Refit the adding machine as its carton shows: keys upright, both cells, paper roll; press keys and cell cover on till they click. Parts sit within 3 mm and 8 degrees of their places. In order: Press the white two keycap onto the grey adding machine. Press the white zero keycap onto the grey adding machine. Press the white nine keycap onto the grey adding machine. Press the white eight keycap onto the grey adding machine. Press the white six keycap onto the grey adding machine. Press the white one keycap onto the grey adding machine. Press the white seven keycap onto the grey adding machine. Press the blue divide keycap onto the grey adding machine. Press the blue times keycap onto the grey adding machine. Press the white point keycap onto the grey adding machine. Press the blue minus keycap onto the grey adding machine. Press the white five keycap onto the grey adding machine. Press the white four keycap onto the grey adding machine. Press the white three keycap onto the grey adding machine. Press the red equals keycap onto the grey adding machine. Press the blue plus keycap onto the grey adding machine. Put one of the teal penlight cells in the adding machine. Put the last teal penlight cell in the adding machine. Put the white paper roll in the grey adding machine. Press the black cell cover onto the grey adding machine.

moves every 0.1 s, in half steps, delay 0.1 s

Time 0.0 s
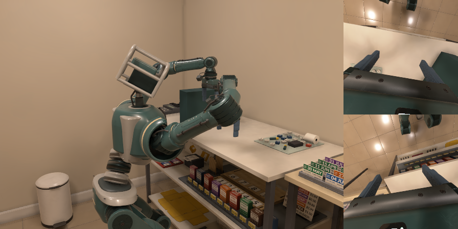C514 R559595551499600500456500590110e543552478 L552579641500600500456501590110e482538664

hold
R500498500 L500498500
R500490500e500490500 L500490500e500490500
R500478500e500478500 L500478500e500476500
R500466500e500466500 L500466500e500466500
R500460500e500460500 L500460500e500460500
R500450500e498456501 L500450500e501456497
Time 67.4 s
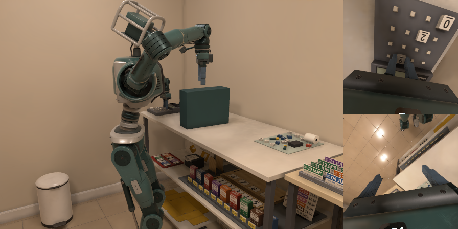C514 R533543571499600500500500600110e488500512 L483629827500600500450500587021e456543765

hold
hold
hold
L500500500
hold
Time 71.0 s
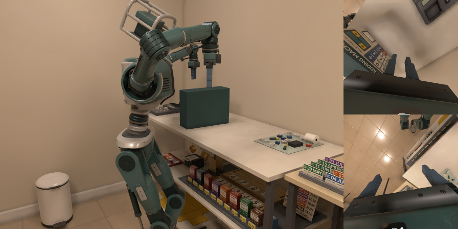C514 R540542546500600500514500599110e487500494 L543565782500600500541500591024e480534749

B539465451
B535469455
B530474462
B523480471
B515487481
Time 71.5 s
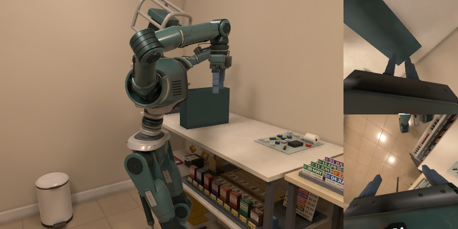C514 R543542510500600501532500595110e481500468 L589565742500600500557500582024e523534719

B507494491
B507496493
B515492484
B528485470
L506498491501500502500 B539478458
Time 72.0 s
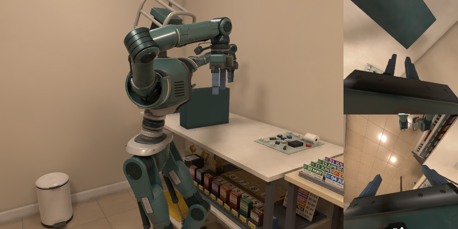C514 R543542502500600500537500593110e479500461 L601565730501600499561500579024e536534710

B548472449
B552469444
B554468442
B552469444
B547472449
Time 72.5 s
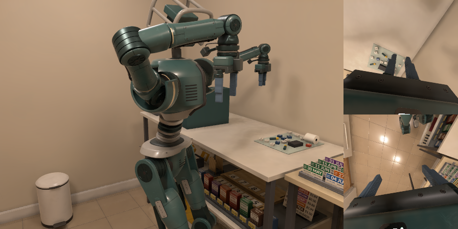C514 R543542466500600500554500584110e471500439 L645565679500600500576500565024e578534671

B539477457
B530483467
B518490480
hold
hold
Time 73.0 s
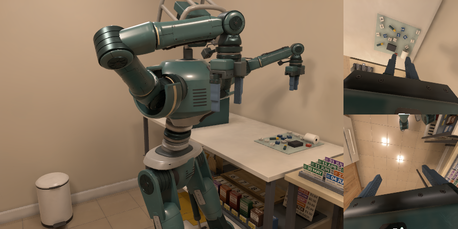C514 R539543445500600501564499577110e466500429 L666565643500600500583500556024e595534649

hold
hold
hold
hold
hold
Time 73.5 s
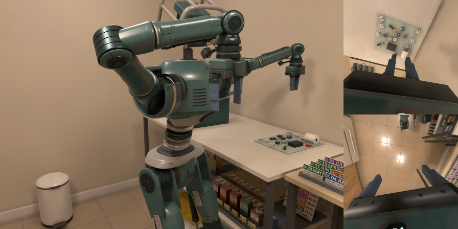C514 R539542445500600501564500577110e466500429 L666565644500600500583500556024e595534649

hold
hold
L512526500500514500500
L523556500500530500500
L535584499500536500500
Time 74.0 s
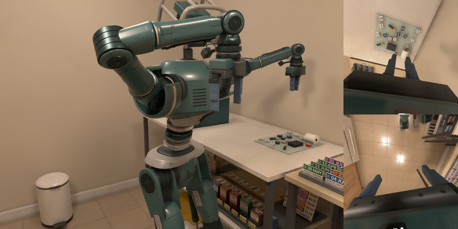C514 R538542445500600501564500577110e466500429 L666567644500600500585500553024e595534649

L540600501500536500500
L542606502500536500500
L539608502500536500500
L538608500499534498500
L535608499501534497500
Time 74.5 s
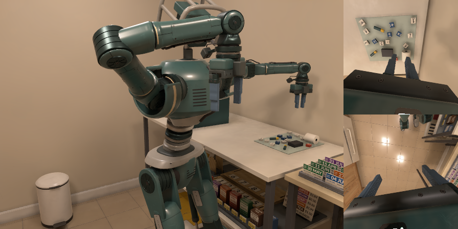C514 R538542445500600500564500577110e466500429 L676592644499600500598501522024e602536645

L531610500502536499500
L523608500500536500500
L514590500500536500500
L506564501499534498500
L500536500499522498500
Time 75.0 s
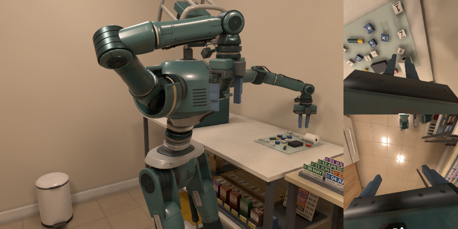C514 R539542445500600501564500577110e466500429 L684620644499600500599501489024e613543635

L500514500502510499500
L502504499
hold
L500500500
hold
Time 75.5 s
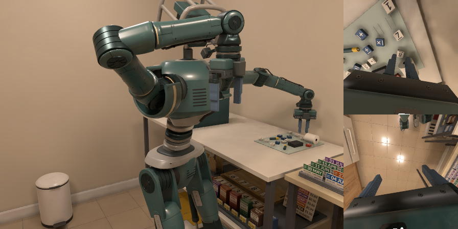C514 R538542445500600500564500577110e466500429 L684625644500600500598500479024e614545634

hold
hold
hold
hold
L499500503
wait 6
L499516498498502501500
L498534497
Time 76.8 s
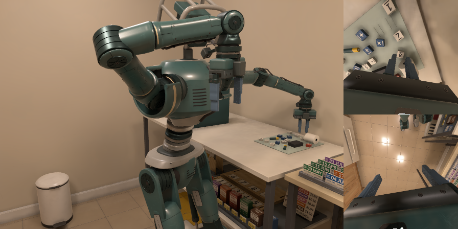C514 R538542445500600500564500577110e466500429 L684625645500600500598500479024e614545634

L501540497
L501534497
L499524498
L498518501
L500510500
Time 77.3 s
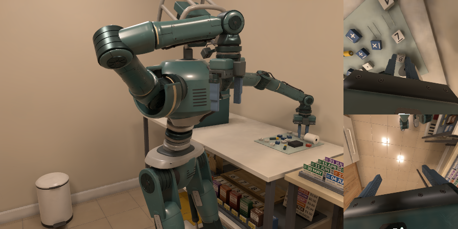C514 R539542445500600500564500577110e466500429 L684633644500600500597500478024e616548631

L500506500
hold
L500500500500500500488
hold
hold
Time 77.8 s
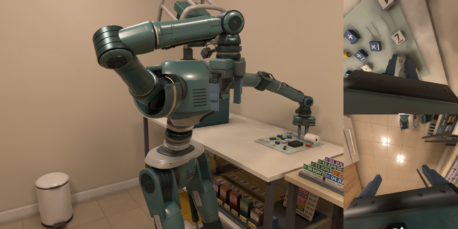C514 R538542445500600500564500577110e466500429 L684635644500600500597500478022e617549630

hold
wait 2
L500486500
L500468500
L501440502
L500416500
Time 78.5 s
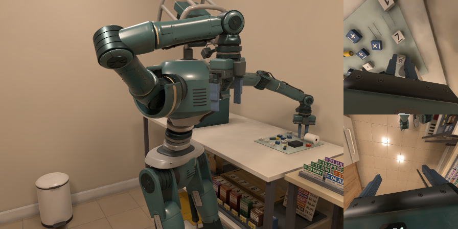C514 R539542445500600500564500577110e466500429 L684630644500600500597500478021e615546633

L496394498
L491380496500496500500
L480374494500478500500
L472376489500458500500
L465380486500446500500e461488532
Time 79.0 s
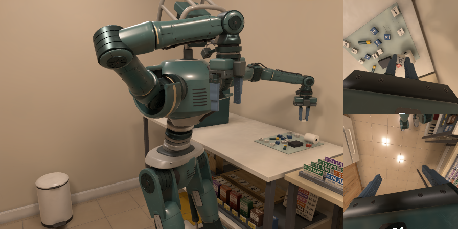C514 R538542445500600500564500577110e466500429 L681601643500600500599500488021e605537643

L459382483498444501500e467494526
L453384482498444501500e471496521
L452390480499444503500
L458414482499446503500
L470438486499450503500
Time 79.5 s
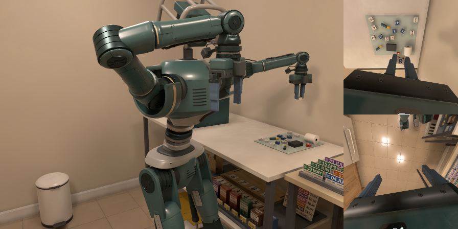C514 R538542445500600500564500577110e466500429 L671573639501600500594500533021e598536647

L483468492498468501500
L495490496500488500500
L499502498500498500500
hold
hold
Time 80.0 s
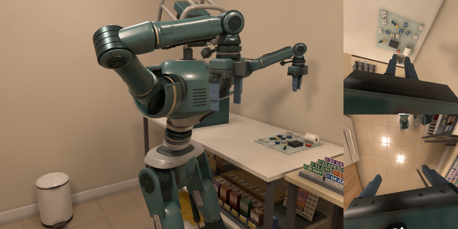C514 R538542445500600500564500577110e466500429 L666564637500600500583500555021e597535648

B496502503
B490505509
B482510515
B475513522
B468517527
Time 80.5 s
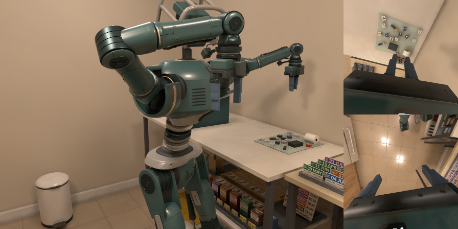C514 R539542451500600501562500579110e468500435 L661565647500600500582500558021e590535659

B462520533
B456523538
L499500503 B450524542
B445526546
B442528549
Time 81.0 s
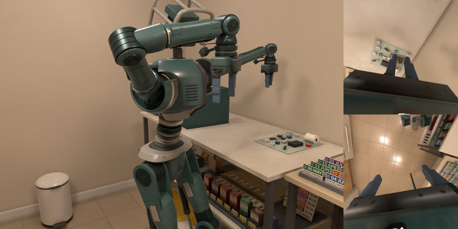C514 R542542476499600501552500585110e472500449 L639565685500600500574500567021e568535685

B439530552
B437531554
B436531555
B435531556
B435531555
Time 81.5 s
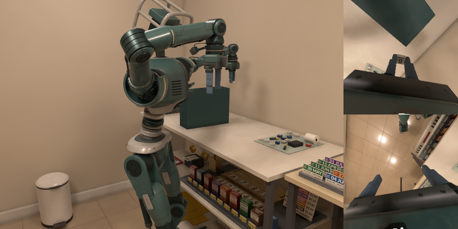C514 R538542516499600500535500594110e475500476 L593565740500600500560500580021e524535726

B437531554
B439530552
B443528549
B446527546
B451525542
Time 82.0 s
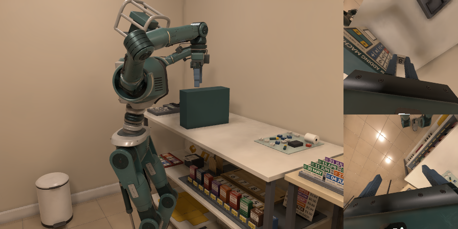C514 R526542555499600500515500599110e473500503 L537565785501600499543500590021e472535758

B457522537
B463519532
B469516527
B475512521
B483509515
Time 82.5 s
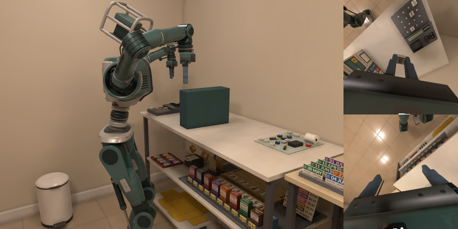C514 R514542580500600500502500600110e468500521 L494565809501600500531500595021e433535774

B490505509
hold
hold
hold
hold
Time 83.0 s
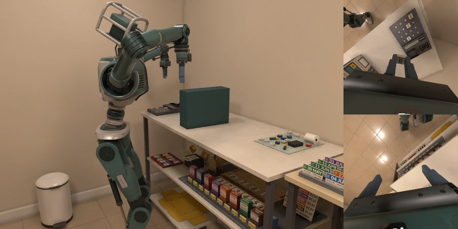C514 R512542585500600500499500600110e467500525 L484565813500600500528500596021e424535777

hold
hold
hold
L496526512500486500500
L493554526500470500500
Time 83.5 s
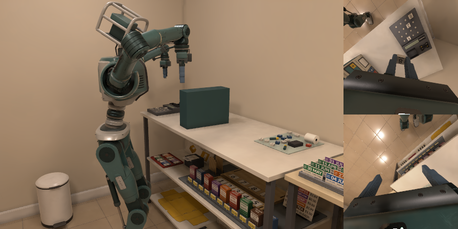C514 R512542585499600500499500600110e467500525 L484565813500600500528500596021e424535777

L488580538500464500500
L490592544500464500500
L488600545500466500500
L489600542500466500500
L488602541500466500500
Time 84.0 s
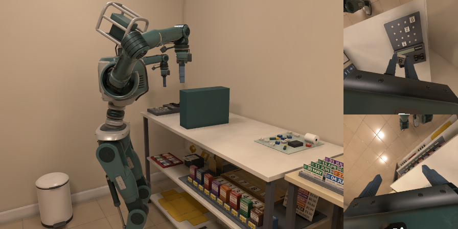C514 R512542585499600500499500600110e467500525 L482585823500600500498500600021e424536777

L488602538500464500500
L491604534503464501500
L494602528503464501500
L496590519500466500500
L496570509500468500500
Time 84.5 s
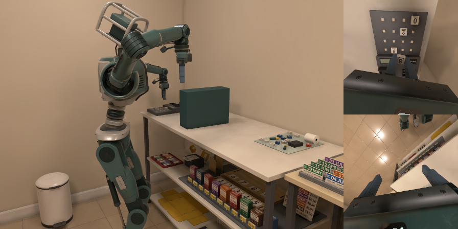C514 R512542585500600500499500600110e467500525 L479615833499600500463500593021e435539778

L498542504500478500500
L500522500500490500500
L500508500
hold
L500500500
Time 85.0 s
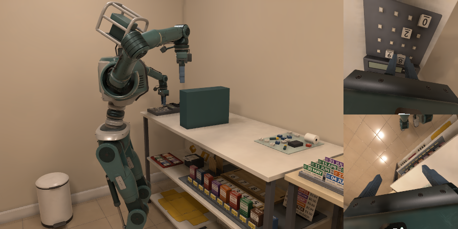C514 R512542585499600500499500600110e467500525 L479624834499600500451500587021e438541778

hold
hold
hold
hold
hold
hold
L502500499
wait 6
L500510500
L499520503502498499500
L499522503
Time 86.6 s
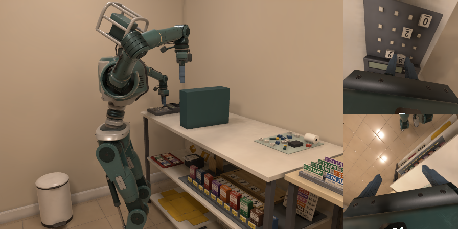C514 R512542585499600500499500600110e467500525 L479624834500600500451500587021e438541778

L500520500500500500500
L500518500
L500518500
L500520500
L500524500
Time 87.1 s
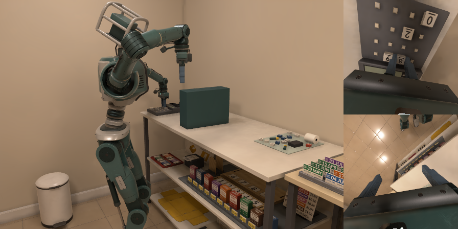C514 R512542584500600500499500600110e467500525 L479629834500600501450499587021e441542778

L500528500
L499528498
hold
hold
L499516498
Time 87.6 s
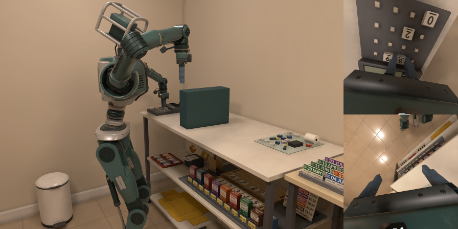C514 R511543584500600501499499600110e467500525 L479629834501600501450499587021e442543778

L500504500499500503510
L500502500499500503503
hold
hold
hold
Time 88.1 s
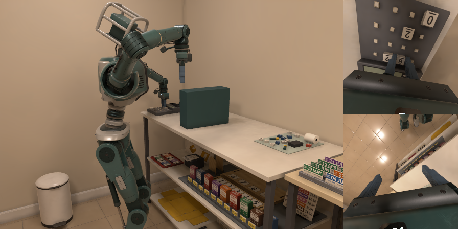C514 R512542585499600500499500600110e467500525 L479629834499600501450499587024e441543778

hold
hold
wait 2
L499490498
L501480497
L503464498
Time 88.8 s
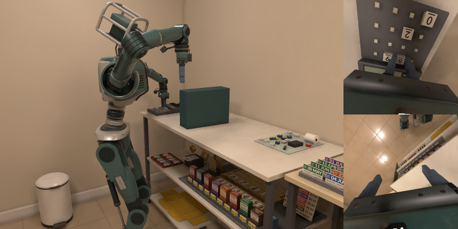C514 R512542585499600500499500600110e467500525 L479628834499600501450499587024e441542778

L510448494
L520426483500498500500
L536412470500494500506
L548408460500492500500
L558414454500492500500
